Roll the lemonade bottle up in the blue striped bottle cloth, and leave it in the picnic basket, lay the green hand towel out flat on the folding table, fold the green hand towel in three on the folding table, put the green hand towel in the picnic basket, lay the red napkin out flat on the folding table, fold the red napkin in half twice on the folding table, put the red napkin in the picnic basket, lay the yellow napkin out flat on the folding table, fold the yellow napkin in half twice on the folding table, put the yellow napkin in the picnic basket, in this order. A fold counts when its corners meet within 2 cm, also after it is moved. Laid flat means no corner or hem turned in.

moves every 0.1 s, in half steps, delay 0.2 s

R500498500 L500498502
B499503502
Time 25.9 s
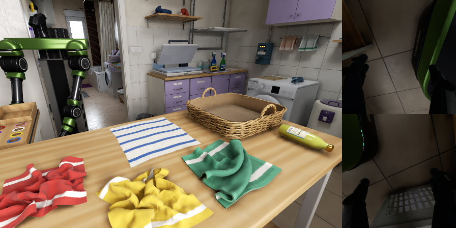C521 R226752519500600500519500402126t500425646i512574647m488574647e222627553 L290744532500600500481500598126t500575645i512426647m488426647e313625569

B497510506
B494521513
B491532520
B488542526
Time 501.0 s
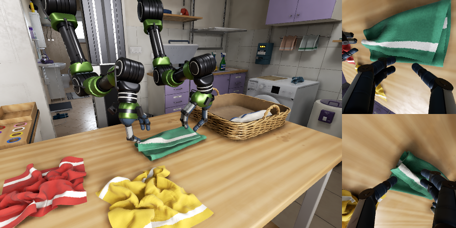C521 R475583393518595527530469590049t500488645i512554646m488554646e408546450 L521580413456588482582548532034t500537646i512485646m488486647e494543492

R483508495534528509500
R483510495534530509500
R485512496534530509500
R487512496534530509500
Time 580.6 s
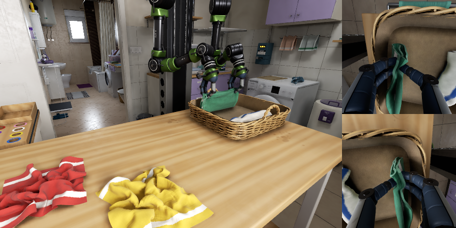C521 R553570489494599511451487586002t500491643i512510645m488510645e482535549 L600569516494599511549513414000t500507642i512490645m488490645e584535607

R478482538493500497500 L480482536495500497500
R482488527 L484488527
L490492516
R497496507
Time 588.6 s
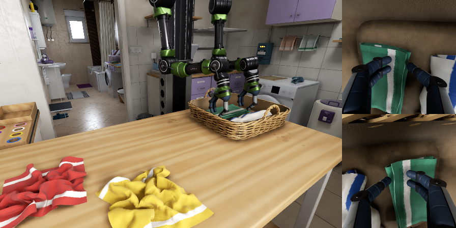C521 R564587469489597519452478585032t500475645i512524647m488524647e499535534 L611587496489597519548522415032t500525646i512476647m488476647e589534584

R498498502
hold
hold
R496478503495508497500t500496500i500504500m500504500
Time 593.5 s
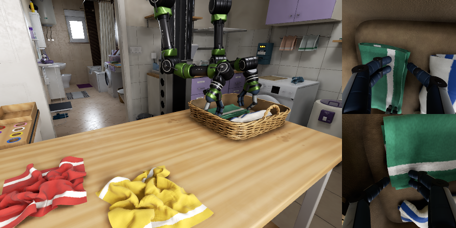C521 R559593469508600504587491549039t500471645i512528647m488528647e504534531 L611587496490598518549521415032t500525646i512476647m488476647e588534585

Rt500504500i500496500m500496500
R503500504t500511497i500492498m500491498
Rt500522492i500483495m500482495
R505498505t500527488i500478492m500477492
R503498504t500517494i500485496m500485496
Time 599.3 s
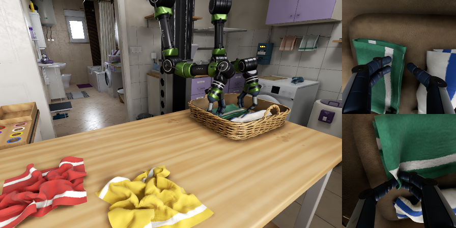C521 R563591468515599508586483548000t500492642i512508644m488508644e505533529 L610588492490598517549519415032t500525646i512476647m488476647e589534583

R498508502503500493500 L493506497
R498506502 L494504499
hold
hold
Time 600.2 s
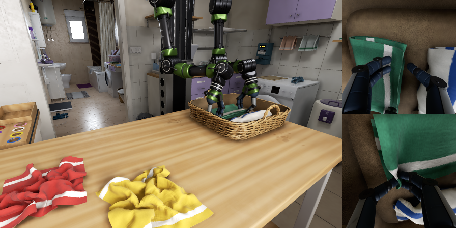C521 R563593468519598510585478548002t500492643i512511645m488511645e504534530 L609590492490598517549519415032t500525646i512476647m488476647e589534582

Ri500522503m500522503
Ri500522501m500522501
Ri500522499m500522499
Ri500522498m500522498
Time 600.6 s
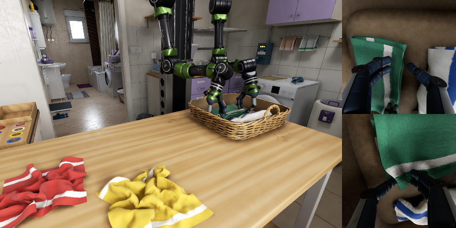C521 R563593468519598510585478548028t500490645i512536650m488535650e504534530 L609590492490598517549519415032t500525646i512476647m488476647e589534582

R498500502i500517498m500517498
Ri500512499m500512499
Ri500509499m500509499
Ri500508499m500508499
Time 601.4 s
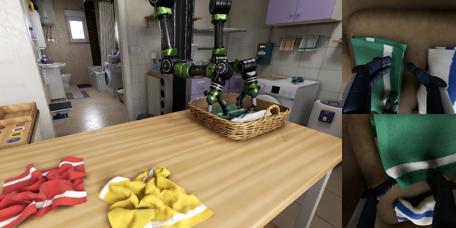C521 R563593468519598510585478548063t500490645i512570648m488570648e504534530 L609590492490598517549519415032t500525646i512476647m488476647e589534582

hold
Ri500507497m500507497
Ri500513494m500512494
hold
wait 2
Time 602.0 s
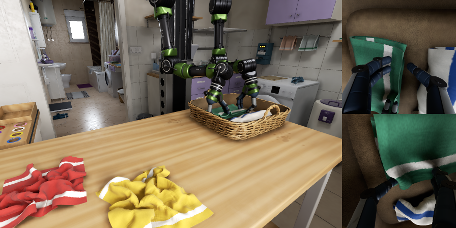C521 R563593468519598510585478548072t500490645i512579644m488579645e504534530 L609590492490598517549519415032t500525646i512476647m488476647e589534582

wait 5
L500502502
R498500502502500498500 L500506502
R498502500 L500510502
L498510500
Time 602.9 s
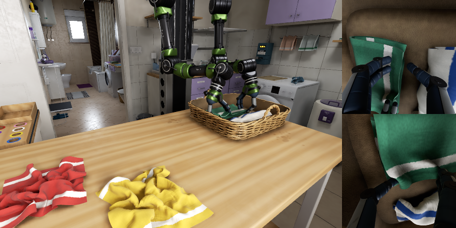C521 R563593468519598510585478548079t500490645i512586641m488586641e504534530 L609590492490598517549519415032t500525646i512476647m488476647e589534582

R498502500502500498500 L498510500
R498502502501500496500 L498510500
R498504502 L500510502
R498504502502500498500 L500510502
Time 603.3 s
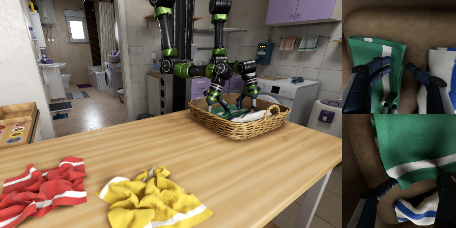C521 R563593468520597511585477548078t500490645i512586641m488586641e504534530 L609591491490598517549519415032t500525646i512476647m488476647e589534582

hold
R498502502
hold
hold
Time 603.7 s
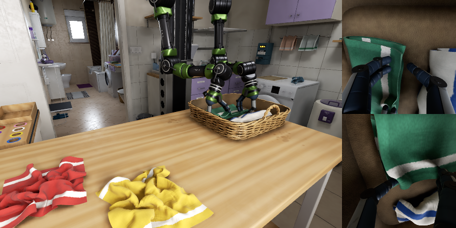C521 R563594468522597512584475548078t500491645i512586641m488586641e503534530 L609593492490598517549519415032t500525646i512476647m488476647e589534582

L501500504
L503500506
L507500505
L507498507
L509498507
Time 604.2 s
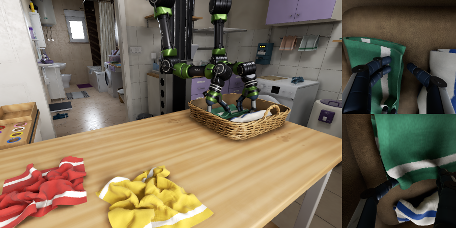C521 R563594468522597512584475548078t500491645i512586641m488586641e503534530 L609593492490598517549519415032t500525646i512476647m488476647e589534582

L507498507
L507500507
L507500507
L507500507
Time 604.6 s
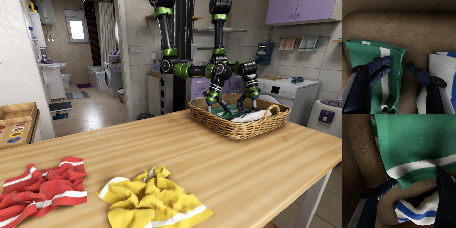C521 R563594468522597512584475548078t500491645i512586641m488586641e503534530 L610593493490598517549519415032t500525646i512476647m488476647e589534583

L507498505
hold
L503498504
hold
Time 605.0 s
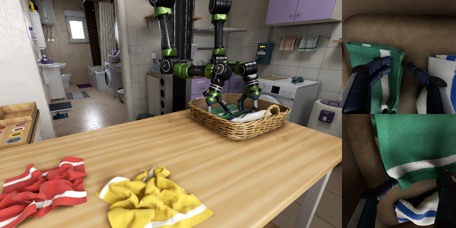C521 R563594468522597512584475548078t500491645i512586641m488586641e503534530 L612593493490598517549519415032t500525646i512476647m488476647e589534583

L500500502
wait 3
R500498502
hold
hold
R498500502 Li500500499
Lm500500499
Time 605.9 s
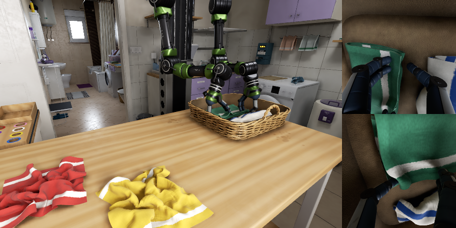C521 R563593468522597512584475547078t500491645i512586641m488586641e503534530 L612593493490598517549519415032t500525646i512476647m488476647e589534583

hold
hold
Li500500501
hold
Lm500500501
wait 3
R500496502
R500492502498500502500
R500490500
R500488500496500503500
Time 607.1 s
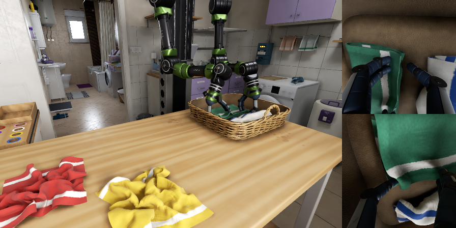C521 R563593468522597512584475548078t500491645i512586641m488586641e503534530 L612593493490598517549519415033t500525646i512476647m488476647e589534583

R500488500497500505500
R500488500497500507500
R502490500495500509500 Li500501500
R504490499494500511500
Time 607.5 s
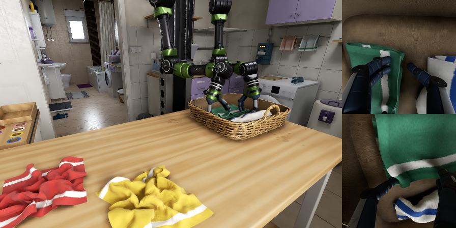C521 R563592468520597510585478548079t500490645i512586641m488586641e504534530 L612593493490598517549519415033t500525646i512476647m488476647e589534583

R504490497492500512500
R506490497492500513500
hold
hold
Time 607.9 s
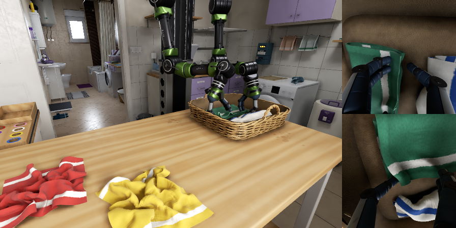C521 R563590468514599507586484549079t500490645i512586641m488586641e505533529 L612593493490598517549519415032t500525646i512476647m488476647e589534583

hold
hold
R498498502t500489500 Li500500499
Rt500482501
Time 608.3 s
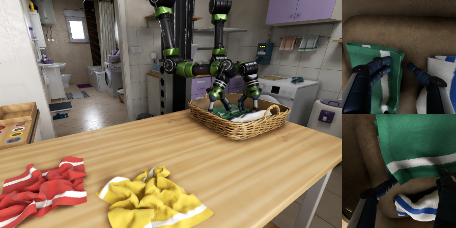C521 R564590467510599506587488549079t500490645i512586641m488586641e507533529 L612593493490598517549519415032t500525646i512476647m488476647e589534583

Rt500482501
Rt500480500
Rt500483499
hold
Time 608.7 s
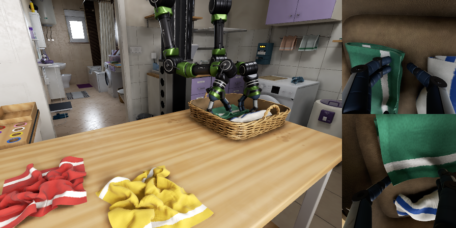C521 R564590467511599506587488549096t500473646i512586641m488586641e507533529 L612593493490598517549519415032t500525646i512476646m488476647e589534583

Li500500501
hold
hold
hold
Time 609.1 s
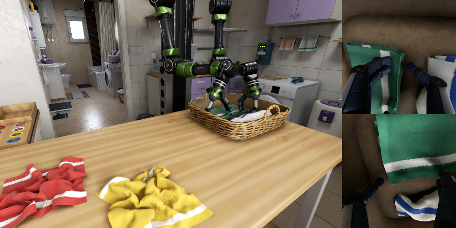C521 R564590467511599506587488549111t500458645i512586641m488586641e507533529 L612593493490598517549519415033t500525646i512476647m488476647e589534583

R500494502 L498494502
R500488502 L498488502
R500480502 L498482502
R498476502 L500476502
R498470502498498502500 L498470502
R498466502497496505500 L499462504
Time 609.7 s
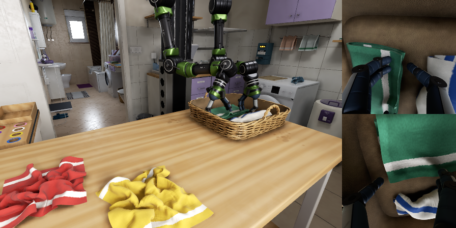C521 R564588467511599506587488549111t500458645i512586641m488586641e507533529 L612592493490598517549519415033t500525646i512476647m488476647e589534583

R501462504495494507500 L497454505
R501460504495494507500 L497452507
R501468504497496507500 L497462505
hold
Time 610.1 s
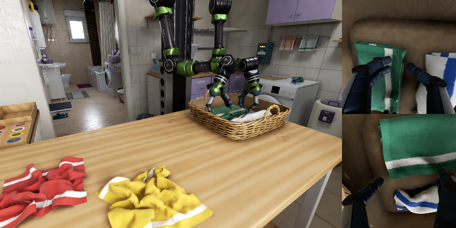C521 R564584467509600504586490550111t500458645i512586641m488586641e507533529 L612587494490598517549519415033t500525646i512476647m488476647e589534583

L498490502
hold
hold
hold
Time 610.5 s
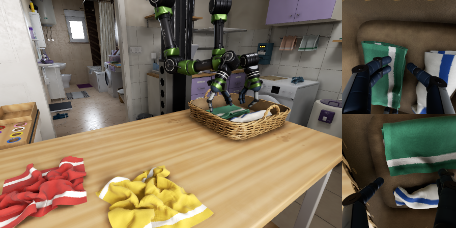C521 R564580468506600503585493552111t500458645i512586641m488586641e508533528 L612582494490598517549519415033t500525646i512476647m488476647e589534583

R498496502498486500500t500504500i500484506m500484506 L498496502498500498500t500503500i500497500m500496500
R498492502496472501500t500505500i500476506m500476506 L499494504t500507500i500493500m500493500
R498490502496460503500t500505500 L499492506496500499500
R501490504496456503500t500505500i500486501m500485501 L499490506496500499500
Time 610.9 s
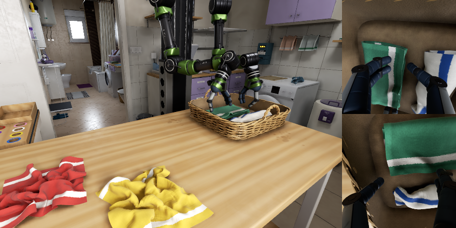C521 R564580468505600503584494554102t500460645i512579644m488579644e508533529 L612582494491598516549519415035t500527646i512475647m488474647e589534583

R501490504496454503500t500505500i500488500m500488500 L499490504496500499500
R498490502496454503500t500505500i500488500m500488500 L499490504495500497500
R498490502496452503500t500503500i500488500m500488500 L499490504
R498490502496452503500i500488500m500488500 L497490505495500497500
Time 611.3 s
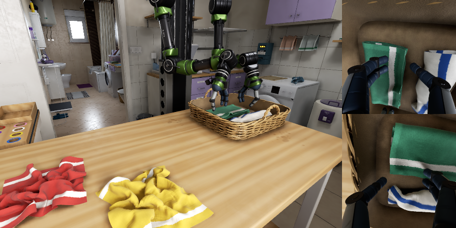C521 R564578468503600502568496573074t500466645i512557647m488557647e506533531 L612581495491599514549517414046t500532646i512469647m488469647e588534585

R499492504496452503500i500488500m500488500 L497490505
R501492504496454503500i500488500m500488500 L497490505496500499500
R501492504496454503500i500488500m500488500 L499492504496500499500
R499494504496454503500t500501500i500499500m500499500 L499492504
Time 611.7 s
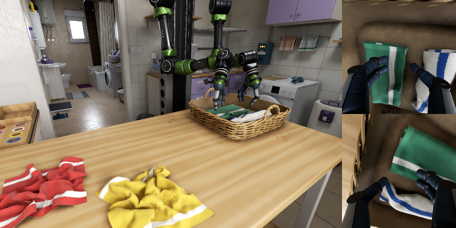C521 R564577468501600501547498588058t500467645i512543647m488543647e503534533 L611579495493599512549514414046t500532646i512469647m488469647e588535587

R498494502498454502500t500509498i500495499m500495499 L499492504498500498500
R498494502502454500500t500501500i500497500m500496500 L499490504498500498500
R498494502504454499500t500498500i500495500 L499490504498500498500
R500494502504454499500t500499500i500498500m500498500 L499490504498500498500
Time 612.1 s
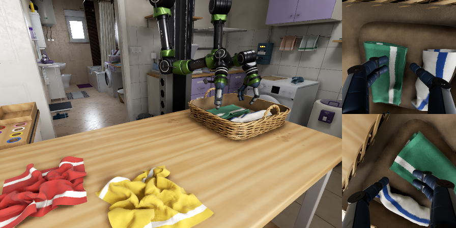C521 R564576468499600500524500597047t500472645i512536646m488536646e500535536 L611578495494599511549512414046t500532646i512469647m488469647e588535588

R500494502504454499500t500498500i500497500m500498500 L499492504
R500494502504454501500 L499492504498500498500
R498494502504454501500 L499492504
R499496504506454501500 L499490504498500498500
